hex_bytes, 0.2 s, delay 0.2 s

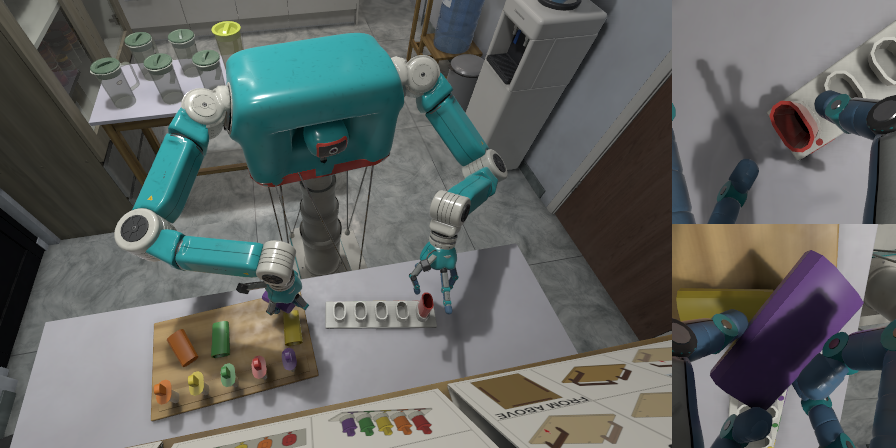R -121 833 360, -2 100 9, 57 -6 82, 39, tips 0 -38 124, 19 0 91, 0 15 125, -19 0 91. L 233 806 369, -8 86 -51, -98 -15 -10, 54, tips 0 34 123, 93 0 111, 0 -34 123, -93 0 111. Base. Camera 1732, 0 82 57, 100 0 0

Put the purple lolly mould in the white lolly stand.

75589A7C975A7CB9AFCE98008008008008008008008008008008008007F981278A78C847754926800800800800800800800800800800800800800800800
